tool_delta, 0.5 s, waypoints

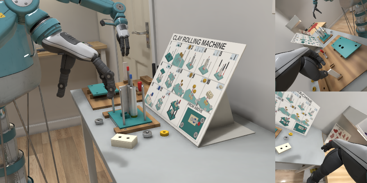R -130 182 620, 0 100 0, 98 0 -18, 96, tips 15 -12 123, 21 106 124, 4 106 125. L -84 230 1409, 0 100 -2, -32 1 95, 18, tips 15 -30 124, 24 -63 125, 6 -63 125. Base. Camera 393, -2 29 96, 100 8 0

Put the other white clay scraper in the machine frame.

R500500500 L500502515499499500501t500500500i500500500m500500500
